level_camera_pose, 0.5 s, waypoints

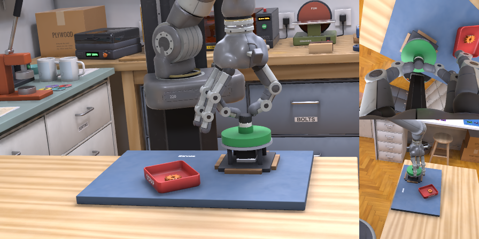R 112 315 1238, 0 100 0, -98 0 -21, 18, tips 0 -23 159, 30 95 177, 0 18 161, -30 94 177. Camera 445, -2 25 97, 100 8 0
R528579560500600500402500479018t500500500i500500500m500500500r500500500

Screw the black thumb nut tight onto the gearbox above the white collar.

R528579560500600500426500567003t500520488m500469479
